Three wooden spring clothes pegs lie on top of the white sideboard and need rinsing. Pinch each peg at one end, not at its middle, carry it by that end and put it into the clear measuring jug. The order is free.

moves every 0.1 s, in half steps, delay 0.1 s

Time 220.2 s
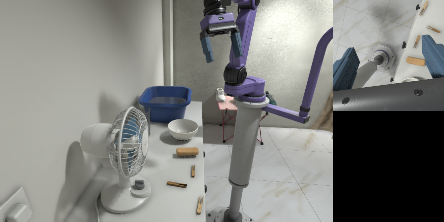C524 R544531418520591463406507466094e581487486

hold
R498508496
R491518493498500498500
R485534485494500496500
R480550478490500495500
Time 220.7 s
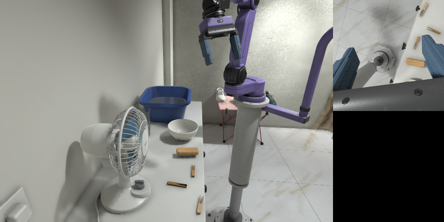C524 R543534417521590462406508466094e580487486

R477562470483500491500
R475572464475504488486
R473578462471506486500
R473578462469508484481
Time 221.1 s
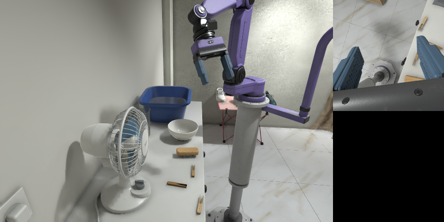C524 R538549410527581449407510466080e574486482

R475580460469510486500
R475582460471512488481
R475584460473514490500
R475588462475518494489
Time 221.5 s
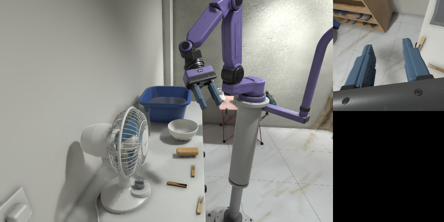C524 R532567401531565430405513471042e560487474

R477588462480522500500
R477590462484524501500
R479592464490528505500
R481592467495532506500
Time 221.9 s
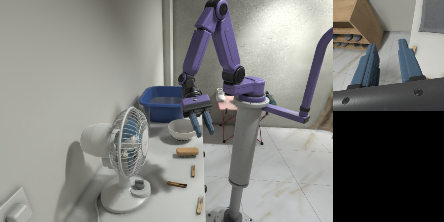C524 R527587393519553417402512485031e543495460

R483592469497532508500
R485592469499534510500
R490590473503534510500
R494588478505530510500
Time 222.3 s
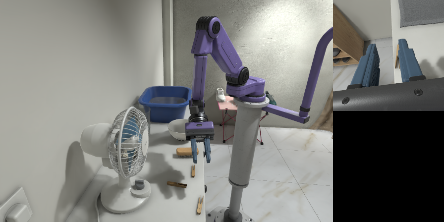C524 R525608386495552415401506510031e534509442

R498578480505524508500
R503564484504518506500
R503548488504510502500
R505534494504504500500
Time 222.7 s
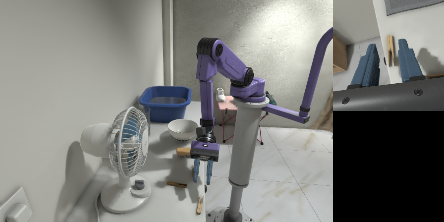C524 R525624382479554419403500526031e533524425

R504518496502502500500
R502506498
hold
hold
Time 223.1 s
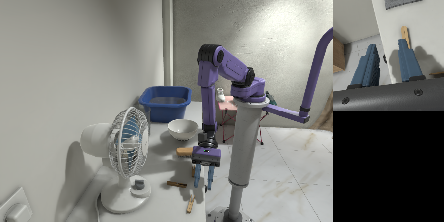C524 R525627381478555420404500527031e533528422

hold
R498492500500504500500
R494484500498510498500
R488482503498518496500
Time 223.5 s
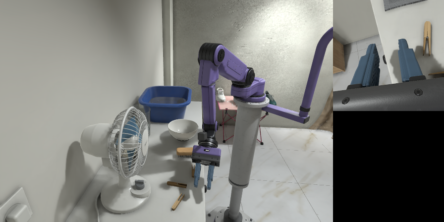C524 R525626381476555420404500529031e534528422

R482484505498524494500
R474492506498526494500
R468500507498526496500
R461508509498520500500
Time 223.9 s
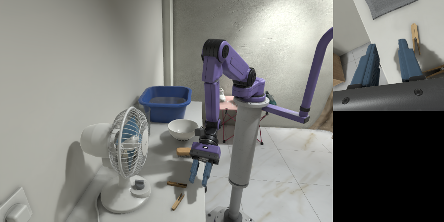C524 R520623383464555425411505546031e537525422

R453518510500508506500
R455520510503500508500
R468518507504496506500
R482512503502496504500
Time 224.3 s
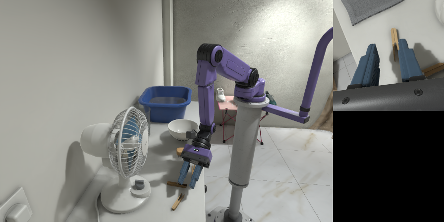C524 R511627384458554427414501550031e533528423

hold
hold
R500500500502500500497
R498510498502502500496
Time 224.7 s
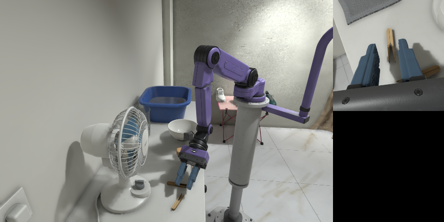C524 R509628385459554427413500549031e531530424

R498518494500504500500
R498524494500504500500
R496526494500504500500
R498524496500502500497
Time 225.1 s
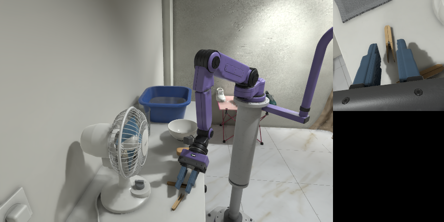C524 R509632384457555428414500551027e531533422

R498516496
R498508498500500500497
hold
R500502500500500500497
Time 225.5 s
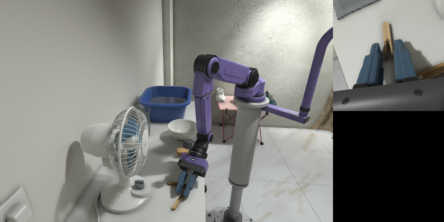C524 R508635383456554428414500552021e530537421

hold
R502500500500500500497
hold
R500500500500500500497
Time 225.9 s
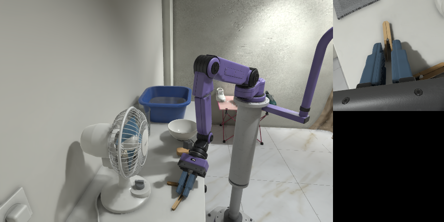C524 R508635383457554428414500552015e530537421

hold
R498500500500500500497
hold
hold
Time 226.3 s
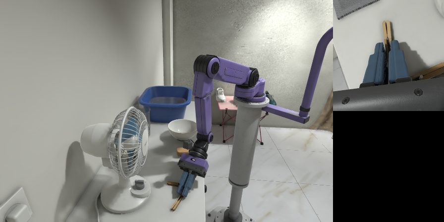C524 R508635383456554428414500552009e530537421

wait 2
R500484502
R498468506500498500500
R495452518500494500500
R490438531500488500500
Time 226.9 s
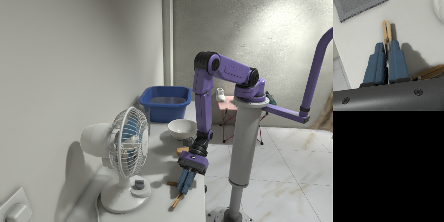C524 R508632383457554428414500551009e531533423

R486430547502480500500
R481428562504474498500
R480432572506470496500
R478436578508470495500
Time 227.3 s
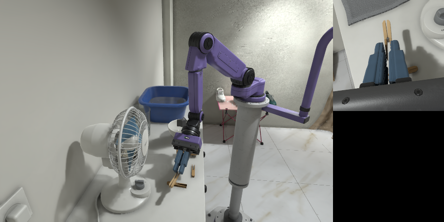C524 R505617393468556424408500539009e527518439

R474442580510470497500
R473446582512472497500
R473450586514474497500
R471454589518478497500
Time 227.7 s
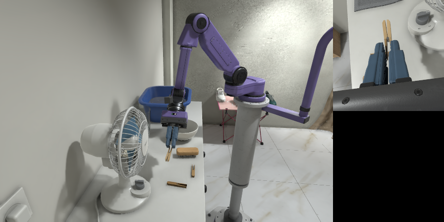C524 R499604411486562423402500518009e527504462

R469458591522482498500
R467460593526486498500
R464464595530490498500
R462468597532496497500
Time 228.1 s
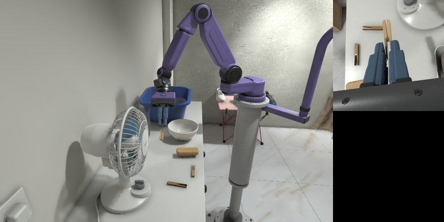C524 R492594431497574433400500505009e532497478

R462472595534500497500
R463476593536502497500
R461478589538504499500
R461480587538506499500
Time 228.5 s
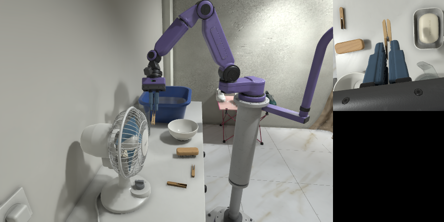C524 R483587452499589454400500503009e536494485

R463484583538506497500
R461488583536506495500
R457490584534506495500
R455492586532508497500
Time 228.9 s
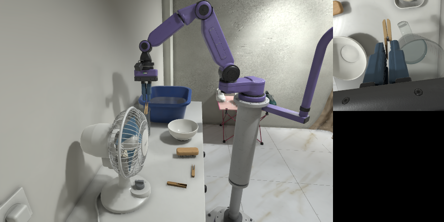C524 R474583471499598480400500508009e534495486

R458496574524508498500
R463500559516506499500
R473502542510502499500
R482502526
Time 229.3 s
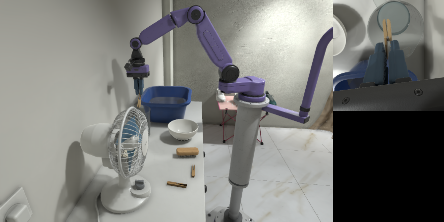C524 R465582487500600498401500513009e527499489

R489502511
hold
R500500500
hold
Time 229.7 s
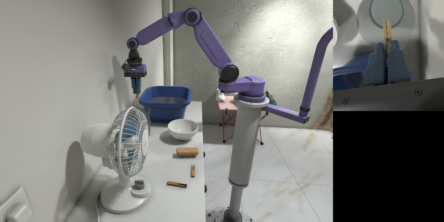C524 R462583491500600500401500513009e525500490

R500502500
R502512496500502500500
R502528494
R501546492
R501562490
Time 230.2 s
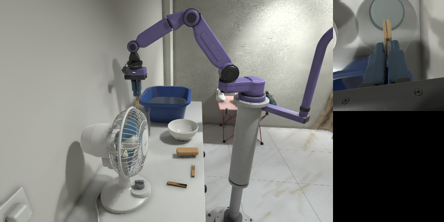C524 R462587490500600500401500514009e524501490

R501578492
R500586498
R500584500
R500578500
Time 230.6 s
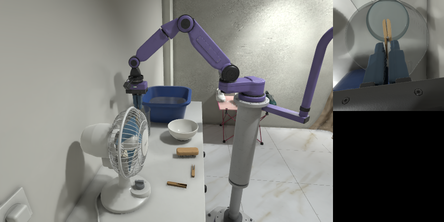C524 R462604489500600500401500514009e518506489

R500566500
R500554500
R500538500
R500526500500500502521
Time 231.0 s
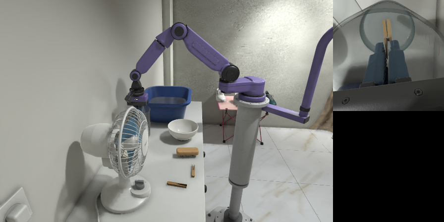C524 R462618489500600500401500514009e511514489

R500514500
hold
hold
hold
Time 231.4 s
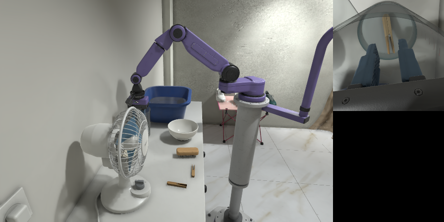C524 R463621489499600500401499514030e510515489

hold
hold
hold
hold
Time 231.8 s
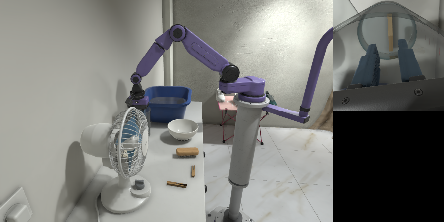C524 R462621489499600500401499514030e510515489

R500486500
R500468500
R500448500
R502432498
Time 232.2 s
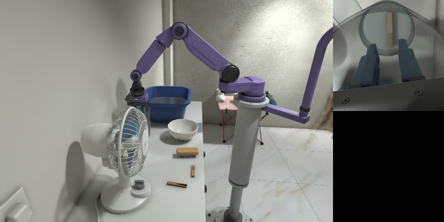C524 R462616489499600500401499514030e512513489

R505418490494500500500
R514416479486498501500
R529432464478496502500
R542454446472496502500
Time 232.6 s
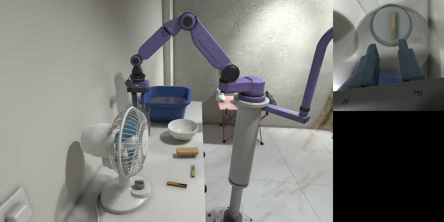C524 R465598485498600493401499513030e520504489

R551476434466496503500
R554492427464494503500
R558506427464494503500
R560516425464496503500
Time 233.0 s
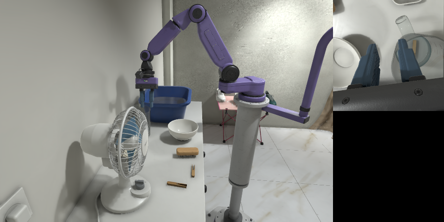C524 R476594471497595468400500510030e529497489

R562524423464498503500
R566530420466498503500
R566536422472498502500
R564540427476500502500
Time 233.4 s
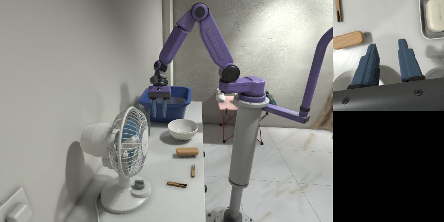C524 R491600454496584445400500508030e531496487

R562544429480502502500
R561546431482502501500
R561550433486502503500
R559554437490504503500
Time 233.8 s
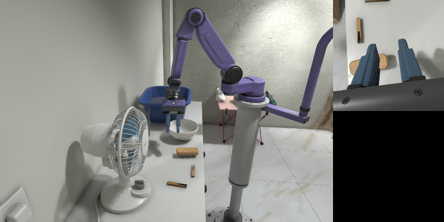C524 R505610438495575434400501509030e526501479

R557556441492504501500
R554556448494504500500
R545550456
R535542467500502502500
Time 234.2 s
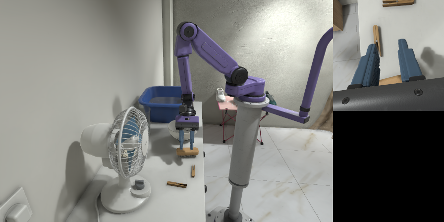C524 R518622426492571430401501512030e518513466

R526530480
R517520489
R507510493
R502504498
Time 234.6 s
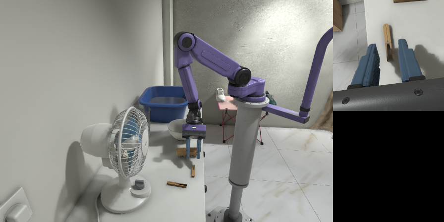C524 R523628422491571430401500513030e515521459

hold
hold
R500510498502502498497
R502520498
R502526498500502500500
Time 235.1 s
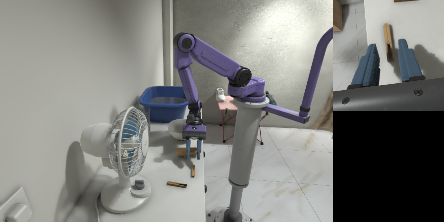C524 R523629422491572431401500513030e515522458

R500526496500502500497
R500522496
R500516498500500500497
R500510498
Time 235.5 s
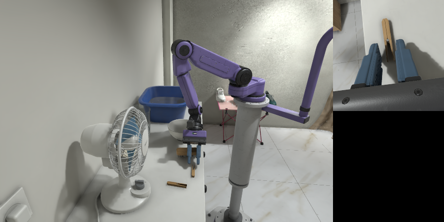C524 R523635421491572431401501514024e512528456

R500502500500500500497
R500500500
R500500500500500500497
hold
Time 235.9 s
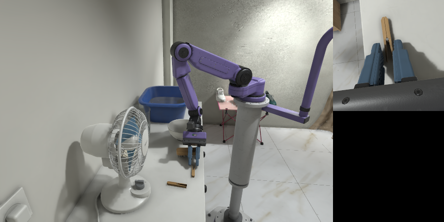C524 R523636421491572431401501514018e512530456

R500500500500500500497
hold
R500500500500500500497
hold
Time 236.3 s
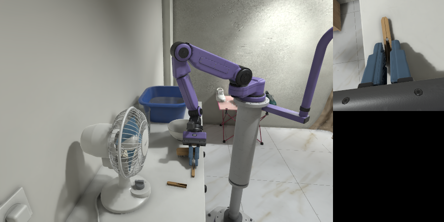C524 R523636421491572431401501514012e512530456

hold
hold
R498486502
R496468504
R489450511498498498500
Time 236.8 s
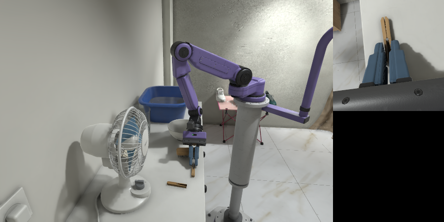C524 R523635421491572431401500514010e512529456

R482434520498494496500
R471426534502494494500
R460422545503496492500
R452426554505498492500
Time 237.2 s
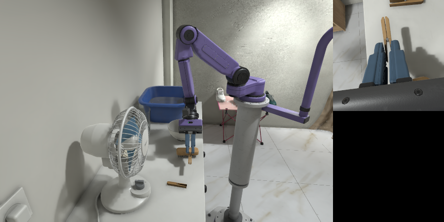C524 R519621426494572430401503511010e518513464

R447432560507502491500
R445436563509504491500
R443440565511506491500
R439446569517508493500
